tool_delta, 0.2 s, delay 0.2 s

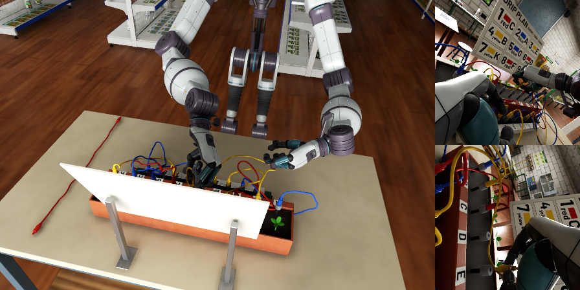R -47 710 618, -46 78 -43, 58 -10 -81, 1, tips 23 38 133, 28 64 135, 8 56 79. L 193 703 762, -87 31 39, 41 -1 91, 13, tips 24 -35 133, 26 -81 136, 9 -54 92. Base. Camera 861, 3 66 75, 100 -4 0

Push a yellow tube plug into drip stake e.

R499505508501500500499t503517493i503485491m500500500 L500500500500500500499t501500499i500499499m500500500 B500500500
